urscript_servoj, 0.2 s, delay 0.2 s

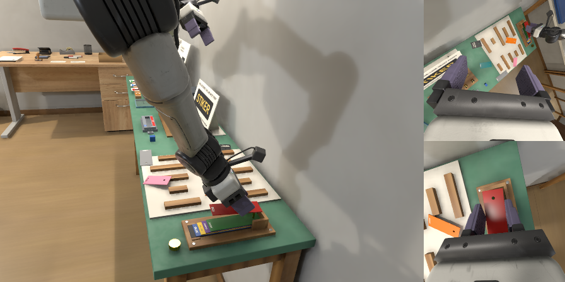R joints 28 76 -92 104 -24 -33 -64, 335 -481 57, 63 -6 -78, -9 -100 1, 39. L joints 39 33 -50 141 51 -84 -136, 362 35 372, 29 -61 -74, -67 -68 30, 94. Torso joints 528. Base. Camera 84 -975 465, 29 86 -42, 95 -29 6
servoj([0.4821, 1.3323, -1.6029, 1.8086, -0.4246, -0.5835, -1.1213]) # right
rq_move(149) # right
servoj([0.6840, 0.5685, -0.8796, 2.4611, 0.8941, -1.4583, -2.3778]) # left
rq_move(0) # left
set_torso([0.528])
set_base([0.000, 0.000, 0.0000])

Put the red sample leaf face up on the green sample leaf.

servoj([0.4859, 1.3418, -1.5957, 1.7693, -0.4829, -0.4789, -1.1266]) # right
rq_move(176) # right
